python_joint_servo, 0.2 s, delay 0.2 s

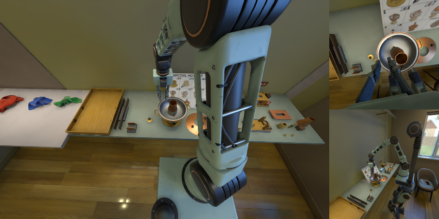R joints -29 22 -8 109 4 49 12, 450 171 984, 0 0 -100, 12 -99 0, 25. Torso joints 367. Base. Camera -8 138 1493, 58 3 -81, 5 -100 0
arm.servo_j([-0.501, 0.376, -0.139, 1.902, 0.068, 0.864, 0.205])
arm.gripper.move(0.025)
torso.move(0.367)
base.move(0.000, 0.000, 0.000)

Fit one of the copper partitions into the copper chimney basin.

arm.servo_j([-0.517, 0.456, -0.054, 1.824, 0.032, 0.861, 0.020])
